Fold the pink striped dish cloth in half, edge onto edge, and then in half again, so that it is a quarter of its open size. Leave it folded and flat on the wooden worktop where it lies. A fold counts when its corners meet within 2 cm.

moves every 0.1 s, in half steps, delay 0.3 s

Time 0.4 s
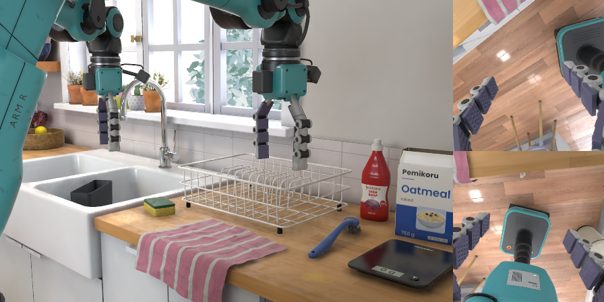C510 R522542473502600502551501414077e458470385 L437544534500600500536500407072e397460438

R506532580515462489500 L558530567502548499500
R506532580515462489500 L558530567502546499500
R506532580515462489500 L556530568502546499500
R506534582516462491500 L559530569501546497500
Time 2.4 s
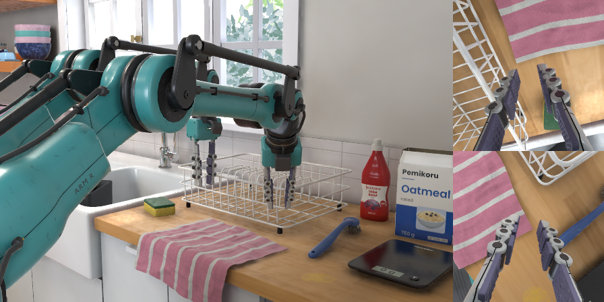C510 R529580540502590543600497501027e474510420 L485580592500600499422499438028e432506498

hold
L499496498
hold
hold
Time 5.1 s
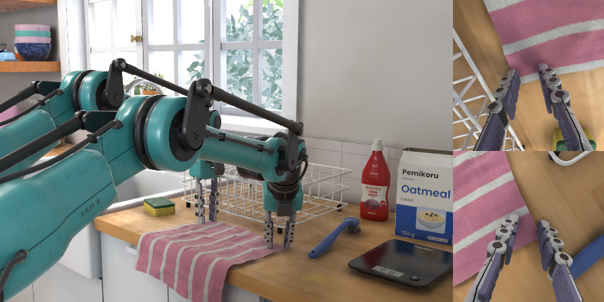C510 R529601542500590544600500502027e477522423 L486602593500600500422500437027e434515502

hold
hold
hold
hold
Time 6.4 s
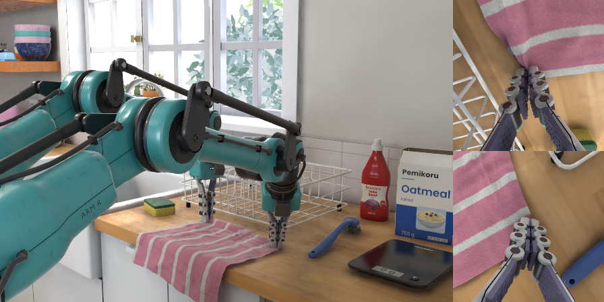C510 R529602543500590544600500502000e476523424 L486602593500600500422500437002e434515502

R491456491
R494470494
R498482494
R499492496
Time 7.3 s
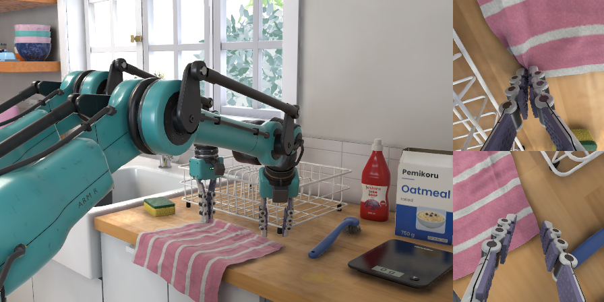C510 R527594541500590544600500502036e475516422 L486602593500600500422500437002e434515502

R494538500494500500500 L501496497
R497522497 L506494492
L512492485
L511492484
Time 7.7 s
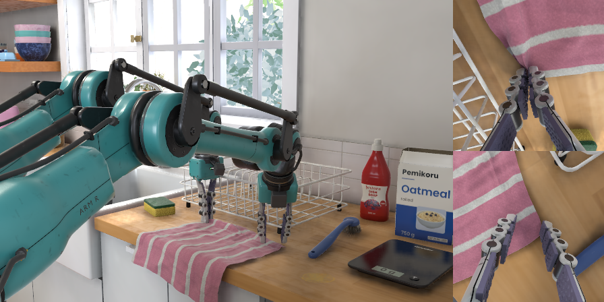C510 R526599542499592540600500502036e475521424 L486602593500600500422500437002e434515502

hold
L503494495
hold
hold
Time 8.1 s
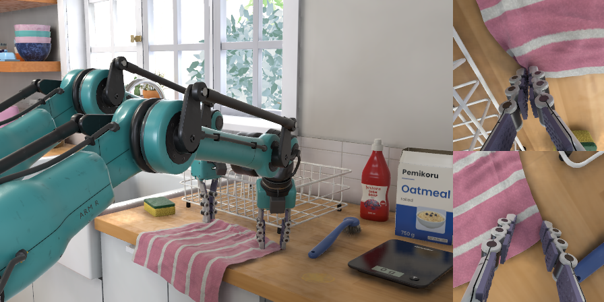C510 R526601542500592539600500502036e475523425 L487602591500600500422500437002e435513501

R499502496500500500490
R499502498500500500490
R499502498500500500490
R499502498500500500490
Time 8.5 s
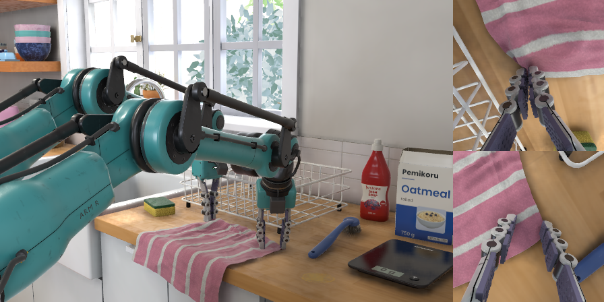C510 R526601542500592539600500502035e475523425 L488602591500600500422500437002e435514501

R499502498500500500490
R499502498501500502492
R499502498501500502492
R499502498500500500492
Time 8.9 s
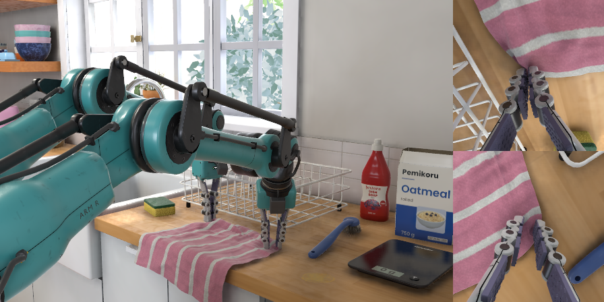C510 R526602542500592539600499502016e475523425 L488602591500600500422500437002e435514501

R499500498500500500495
hold
hold
hold
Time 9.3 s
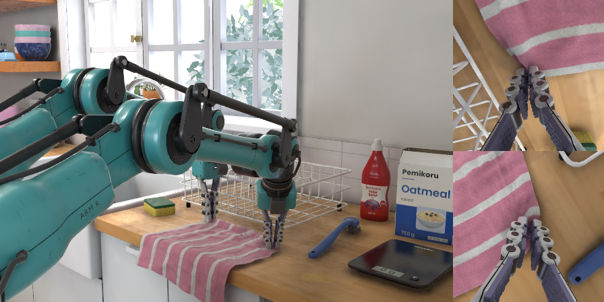C510 R526602542500592539600500502005e475523425 L488602591500600500422500437002e435514501

hold
hold
hold
hold
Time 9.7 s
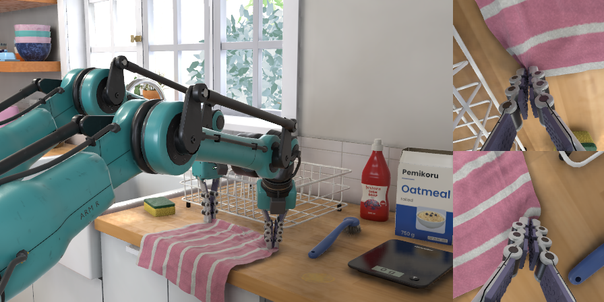C510 R526602542499592539600500502001e475523425 L488602591500600500422500437002e435514501

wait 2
R497476499504492494500 L497472499502498499500
R496452501508484487500 L494448502503496497500
R495422504513476481500 L491420503504494494500
R496406506514472478500 L487404504506494494500
R499396509515468476500 L487394504506492494500
R503392514515468476500 L489390506506492494500
R506390517515470476500 L489390506506492494500
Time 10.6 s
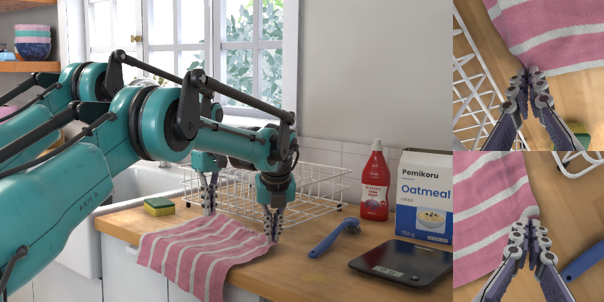C510 R526594543502590543599492511001e473514422 L487593592502600501424502435002e433507499

R506390519516472478500 L489390506506494494500
R508398516515474480500 L491398505507494496500
R507408515513476481500 L493408504505494496500
R508424512511480484500 L494424502505496496500
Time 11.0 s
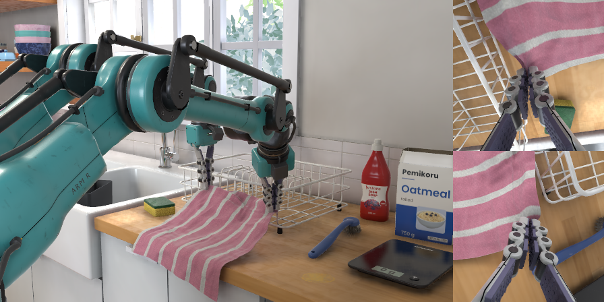C510 R526576546506586551593477528001e471506419 L485575593505600505427507432002e429500495

R505442509509484489500 L494440502503496497500
R501464504506490494500 L496462499
R500480500
hold
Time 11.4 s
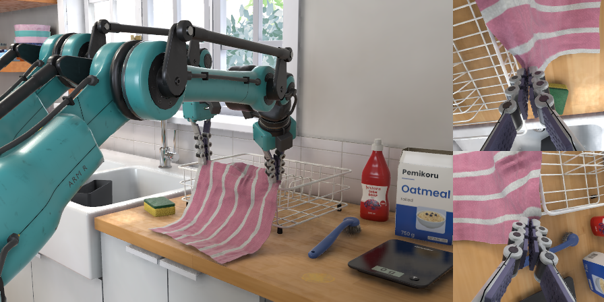C510 R528562549507582557586466538001e471504418 L484561594507599508429510430002e428497494

hold
hold
hold
hold
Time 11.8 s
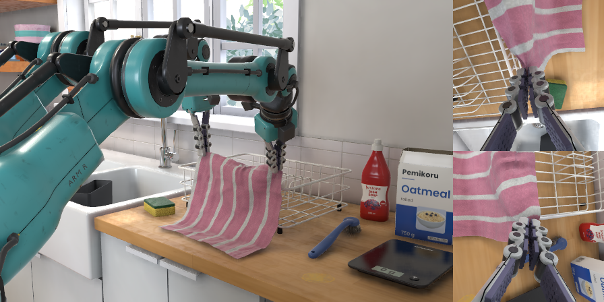C510 R528558550506580560584463541001e471503417 L484557595508599508430512430002e428497494

hold
R485510501495496491500 L491510503504502494500
R472524503489492485500 L480524509509506491500
R456540502480486479500 L467542509512508485500
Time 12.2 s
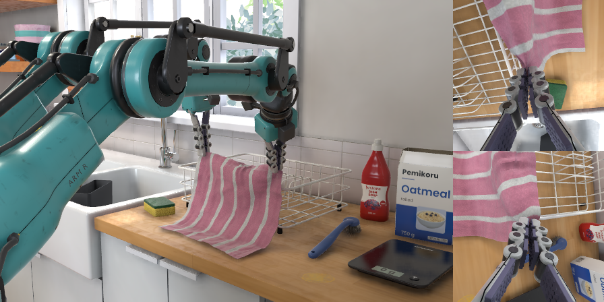C510 R528558550506580560584463541001e471503417 L484557595508599508430512430002e428497494

R450552496475482477500 L458554501514506485500
R450562483472476480500 L454566484516504484500
R454570471470474487500 L453572467516502484500
R456574462471474489500 L453576454514502485500
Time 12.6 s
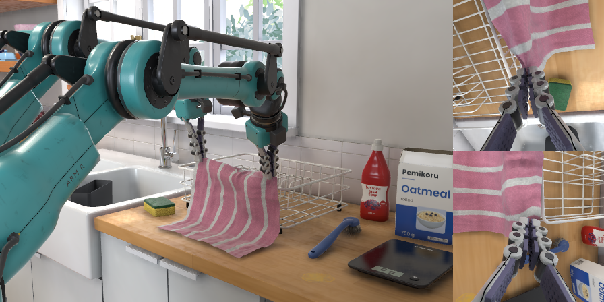C510 R522564550511584552576459550001e468504420 L479564596515598514429521433002e423490490

R456578458475474489500 L453578453512500485500
R455584460487476485500 L453584454512500485500
R458586461496480482500 L454586458512500485500
R462580462503482482500 L460580463513500487500
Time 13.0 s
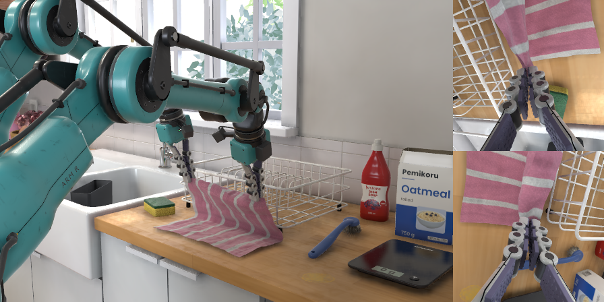C510 R514578545512591540564462567001e464505422 L471578590525594523431534436002e416481484

R465570465503486484500 L466570467511500488500
R472556472504488488500 L472556473508500491500
R478544480503492491500 L478544478506500494500
R487526485 L487526485
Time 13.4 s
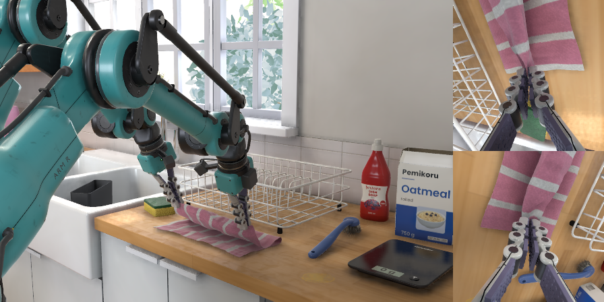C510 R507593539516590541551457574001e461500420 L464593584533590530434544439002e413480483

R493510492
R496500495500498500500
hold
R499496498
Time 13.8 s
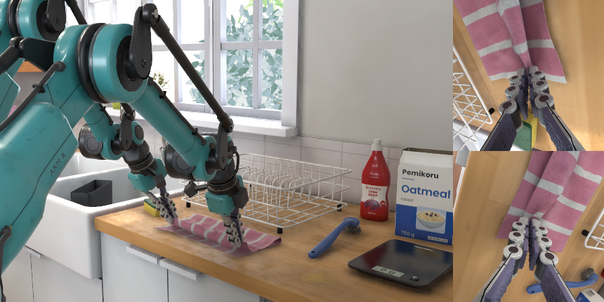C510 R505599537519588543547453575001e459499419 L462599581535588533435548441002e413481485

hold
L493496498
L486498496
L486498496
L491496497
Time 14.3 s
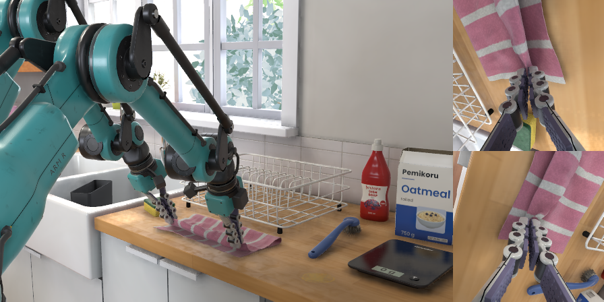C510 R505599537518588543547454575001e459499420 L461599582535588532435548441002e413481485

hold
hold
R499496498500500500529 L499496496500500500528
hold
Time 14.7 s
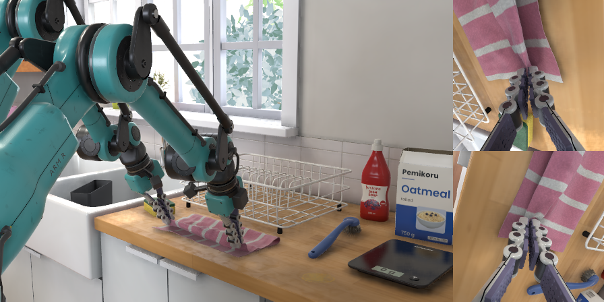C510 R505599537518588543547454575001e459499420 L460599581535588532435548441002e412481485

hold
R499496496 L499496498
hold
hold
R499494496 L499494496
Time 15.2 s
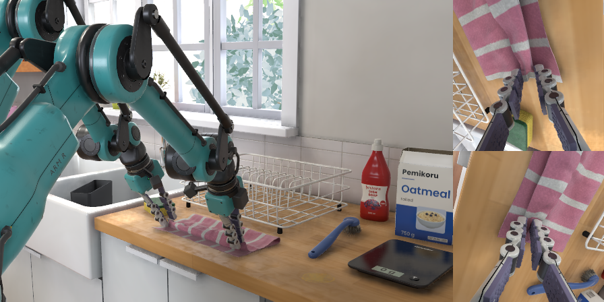C510 R505599537518588543547454575027e460499420 L460599581535588532435548440030e412481485

R490476489 L490476489
R482452477 L480452477
R486438465498502501500 L477438474497488499500
R500438456495504504500 L482442479493476498500
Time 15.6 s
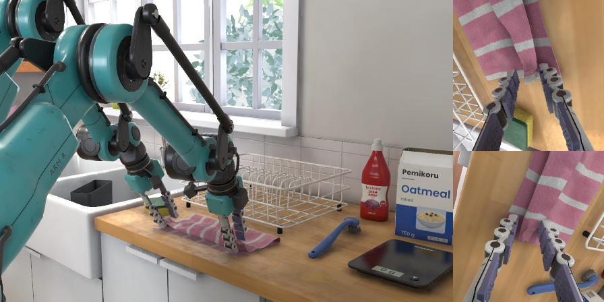C510 R505599536518588543547454575031e459499419 L460599581535588532435548440030e412481485

R520452458492504509500 L492458490487464500500
R532466462491504511500 L500472500485458501500
R537474465491506511500 L504480505485456501500
R536474463491506509500 L504482505485456501500
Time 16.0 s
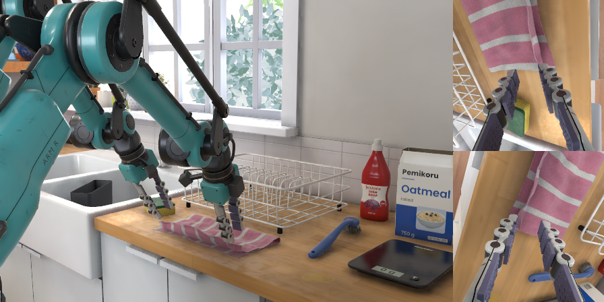C510 R503590531518589541548455575030e458491413 L456590578533589533441546434030e409475477

R536474463492506509500 L503480503485456501500
R536474463492506509500 L503480503485456501500
R536476463491506509500 L503480503485456499500
R537474465491506509500 L503482503485458499500
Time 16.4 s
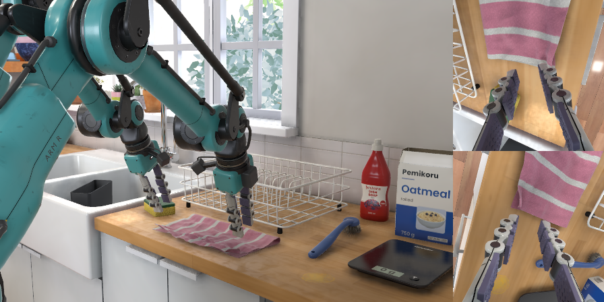C510 R509586526513592536553462576030e460490411 L457588579525591532458540419030e411474476

R537474465491506509500 L501482504485458499500
R537474465491506509500 L501482504485458501500
R536476463491506509500 L502480506485456501500
R536476463491506509500 L504480505485456501500
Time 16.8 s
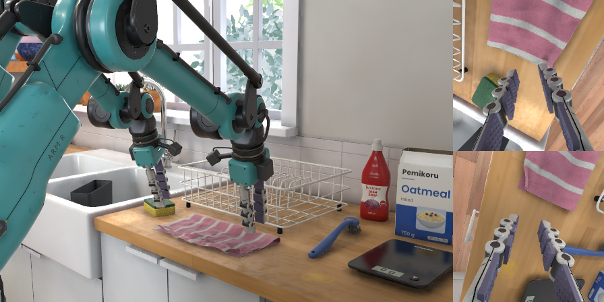C510 R516581519509595530558470576030e464489409 L457584580516595528484531406030e413475477

R536476463492506509500 L502480506485456501500
R536474463492504509500 L504482505485456501500
R536474463491504509500 L501482504485456501500
R536474463491506509500 L501482504485456501500
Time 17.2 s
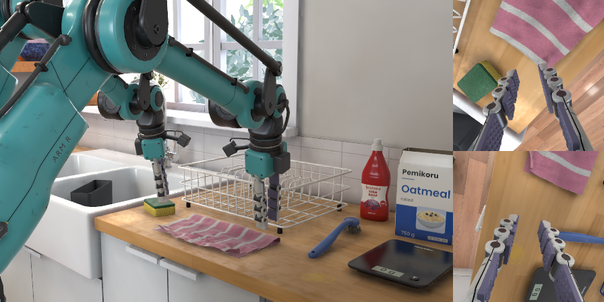C510 R522578513504597525562478575030e468490408 L458582581509597523509522403030e415477479

R539476464491506511500 L502482506485458499500
R537476465493506511500 L502482506485458499500
R536476463491506509500 L502482506485458501500
R534476463491506509500 L502480506485458501500
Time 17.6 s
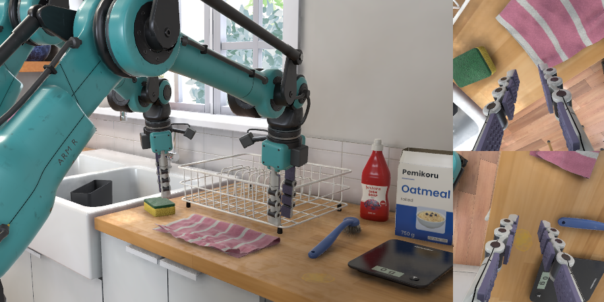C510 R528574508500598520565485575030e471491407 L458580582504599516532514406030e416479481

R535476465492506509500 L502482506487460500500
R532478468492504509500 L501484504487464500500
R525482473494504506500 L501486502489470499500
R520486477495502504500 L499488503492476501500
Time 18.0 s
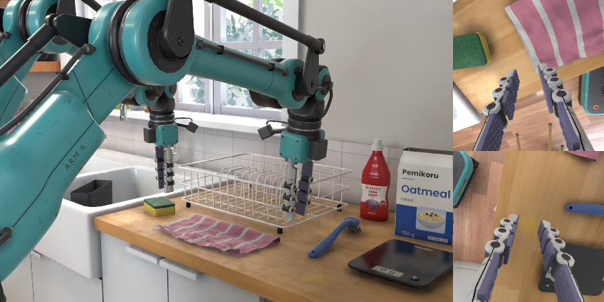C510 R535570501493599514569494572030e476494406 L459577584501600507557505418030e418484486

R510490486497502503500 L498492501496484499500
hold
R501494496
hold
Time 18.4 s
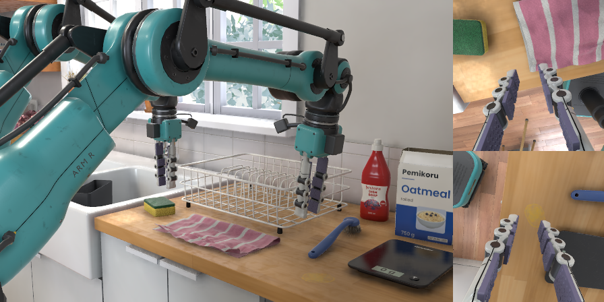C510 R540568497490599511570499571030e478496406 L459575585500600501570501428030e418486488

hold
R484506516500490494497
R468518536498480488500
R450530559498468482500
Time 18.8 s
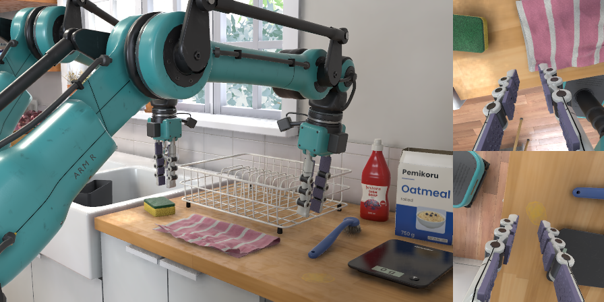C510 R540567497489599510571500571030e479497406 L459575585500600500572500431030e418486489

R441534570497464478500
R438536573496460476500
R436536574496460476500
R436538572496458476500
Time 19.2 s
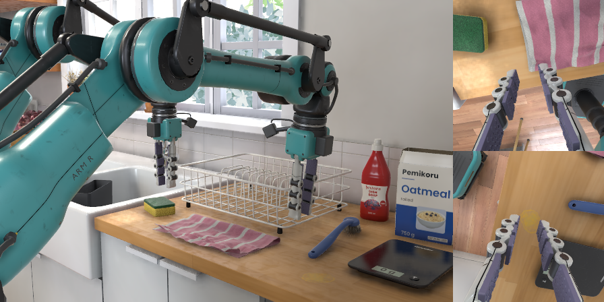C510 R535571504495600508561496579027e477498409 L459575585500600500572500431030e418486489

R436538572497460478500
R436538574497460478500
R436538574497460478500
R436540572496458476500
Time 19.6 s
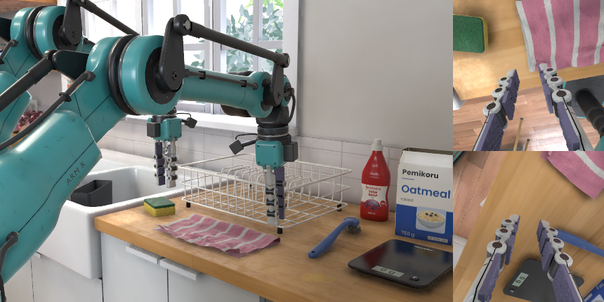C510 R524578517508600506539491592027e470503417 L459575585500600500572500431030e418486489

R439544569496460476500
R446552558499462477500
R456558546497466480500
R473556528491476491500
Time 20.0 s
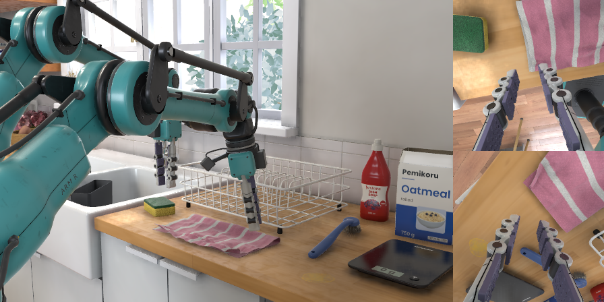C510 R513586530520598507514490599027e463510425 L459575585500600500572500431030e418486489

R489548510481488500500
R499534492483498506500
R501522477
R499512471 L499494496
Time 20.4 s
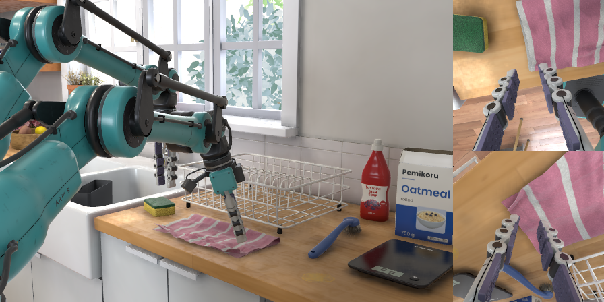C510 R506597539527596505495496600027e458525432 L459575585500600500572500431030e418486489

R497506472
R497506480
R500508487
hold
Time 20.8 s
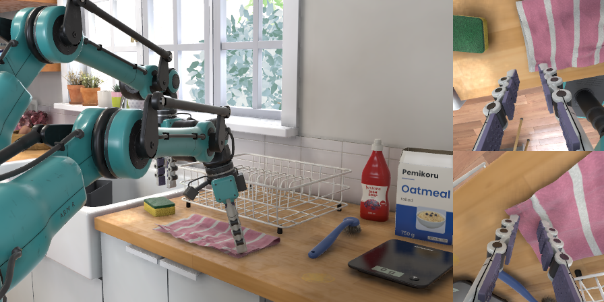C510 R506601535526597501495500600028e459524432 L459575585500600500572500431030e418486488

hold
hold
R501502496500500500490
R499502498500500500490
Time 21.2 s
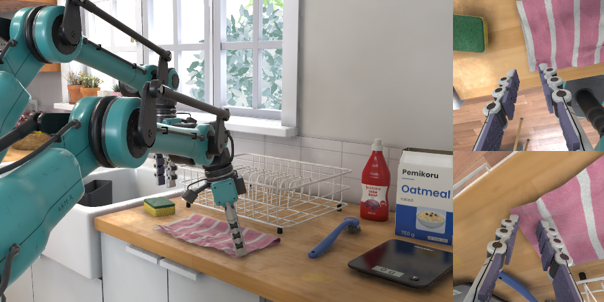C510 R506602534526597501495500600027e459523432 L459575585500600500572500431030e418486489

R499502498500500500490
hold
R499500498502500499491
R499500498502500499491
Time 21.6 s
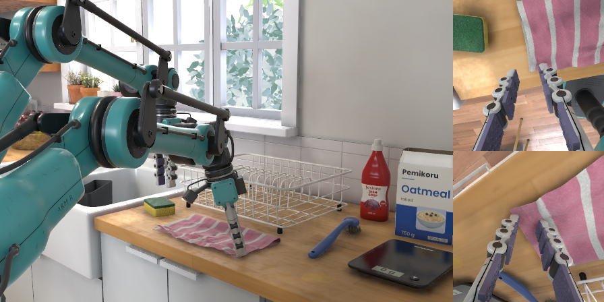C510 R506602534526597501495500600017e459523432 L459575585500600500572500431030e418486489

R499502498502500499491
hold
R499500498500500500495
hold
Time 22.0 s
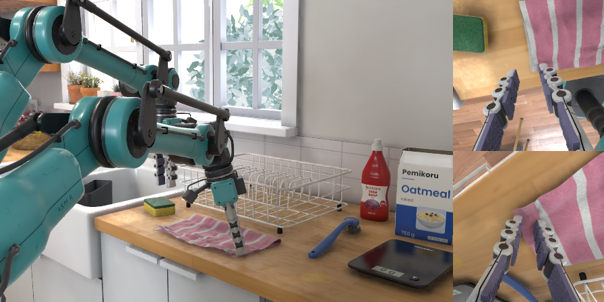C510 R506602534526597501495500600007e459523432 L459575585500600500572500431030e418486489

hold
hold
hold
hold
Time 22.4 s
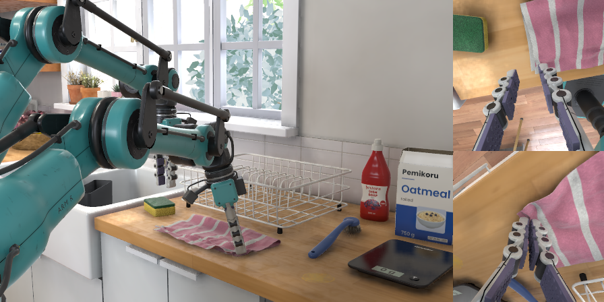C510 R506602534526597501495500600001e459523432 L459575585500600500572500431030e418486489

hold
hold
R499498498500500500529
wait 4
R501500497502500499497
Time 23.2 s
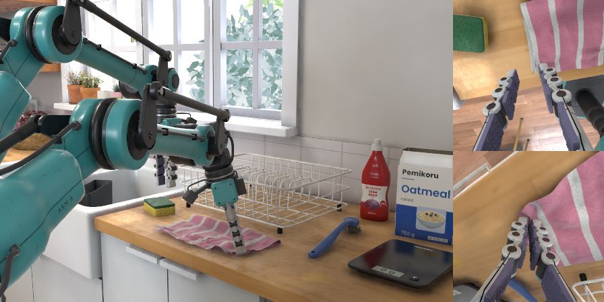C510 R506602534526597501495500600009e459523432 L459575585500600500572500431030e418486489

R499500498502500499490
R499500498500500500497
R499502498500500500508
hold
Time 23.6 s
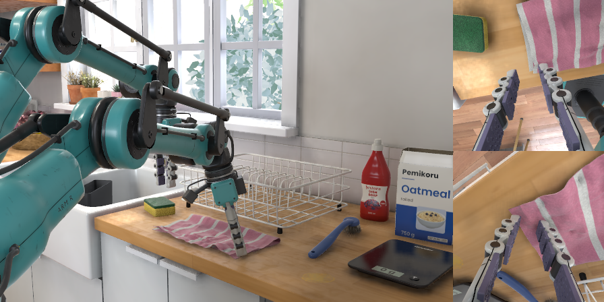C510 R507602534526597501495500600022e459522432 L459575585500600500572500431030e418486489

hold
hold
hold
hold
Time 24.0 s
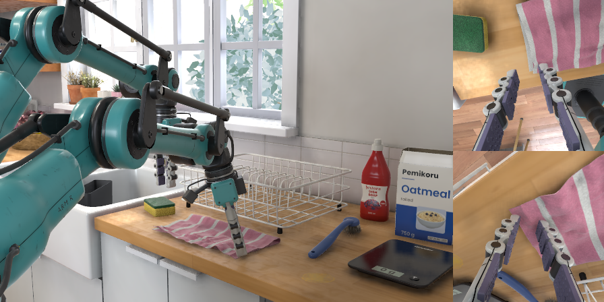C510 R507602534526597501495500600029e459523432 L459575585500600500572500431030e418486489

hold
hold
hold
hold
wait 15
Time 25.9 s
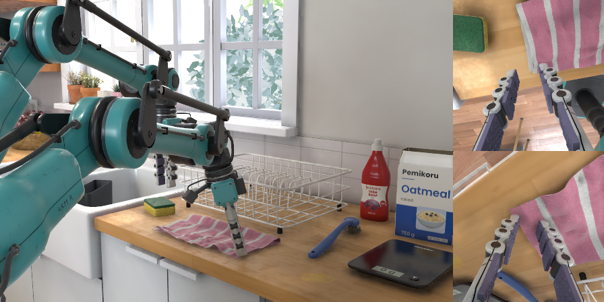C510 R507602534526597501495500600029e459523432 L459575585500600500572500431030e418486489

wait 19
R500488494
R503462491
R511436477501504502500
R526418458503512508500
R541418440506522511500
R556426429507532515500
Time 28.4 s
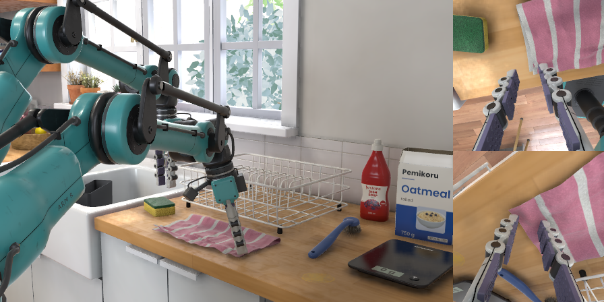C510 R507597533526597501495500600030e459519430 L459575585500600500572500431030e418486489

R561438429508538516500
R560450434506540519500
R554458442506540519500
R551462445506540519500
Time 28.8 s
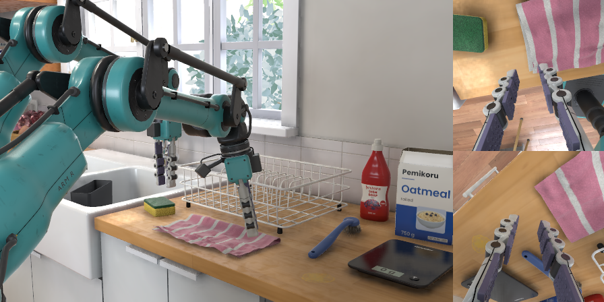C510 R516584522518598501512497599030e463506423 L459575585500600500572500431030e418486489

R550464447506540519500
R550464447506540519500
R549466450508540518500
R549468450508538518500
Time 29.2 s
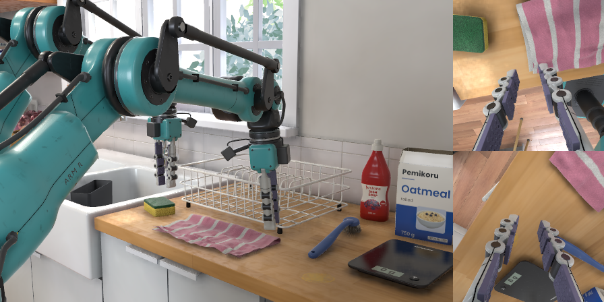C510 R525578513507600502536496593030e470502417 L459575585500600500572500431030e418486489

R547468451508538518500
R544470454506534517500
R537474460505530515500
R529478467504524511500
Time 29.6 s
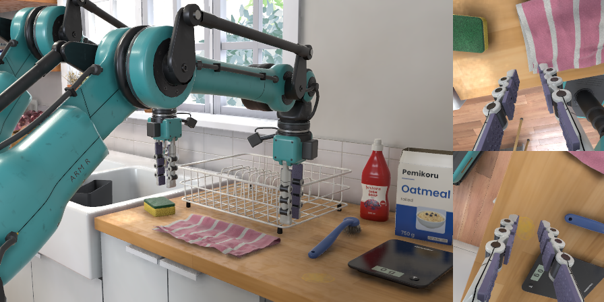C510 R533573506498600506555496584030e474500413 L459575585500600500572500431030e418486489

R520484477503516508500
R509490484501510504500
R502494493
hold
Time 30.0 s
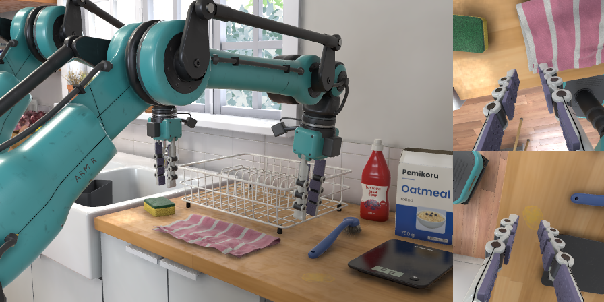C510 R540569499490599510570500572030e479498408 L459575585500600500572500431030e418486489

hold
L511524496500500500505
L525554498
L539584497
L544596498
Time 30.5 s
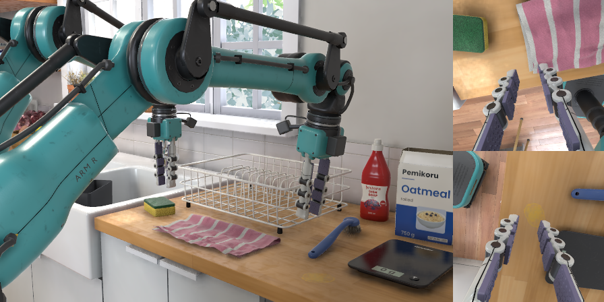C510 R540569498490599510571500570030e479498408 L459575585500600500572500431030e418486489

L539594497
R499496496 L529582499
L518564498
L509548497
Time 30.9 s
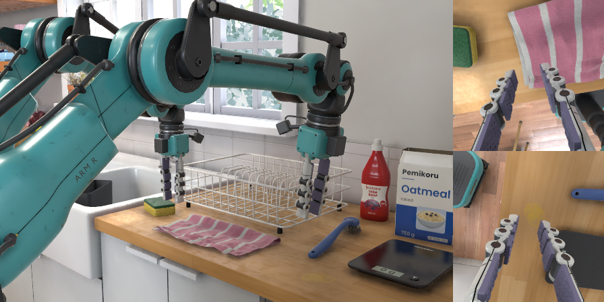C510 R540569498490599510571500571030e479498408 L466590585500600500572500431035e423494494

L503528497
hold
hold
hold
